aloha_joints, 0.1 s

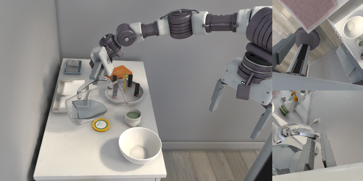R joints 43 68 -53 39 -21 68 -16, 583 -573 220, 78 60 -16, 34 -20 92, 15. L joints 136 -16 -129 76 -45 54 -172, 505 -103 363, 0 0 -100, 0 -100 0, 104. Torso joints 809. Camera 1019 55 771, -58 -55 -60, -74 66 10
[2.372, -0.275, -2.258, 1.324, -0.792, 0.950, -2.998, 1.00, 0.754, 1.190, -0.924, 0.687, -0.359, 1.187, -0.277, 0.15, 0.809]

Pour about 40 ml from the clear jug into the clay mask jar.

[2.373, -0.272, -2.255, 1.331, -0.792, 0.946, -2.996, 1.00, 0.738, 1.195, -0.902, 0.700, -0.359, 1.182, -0.281, 0.00, 0.809]
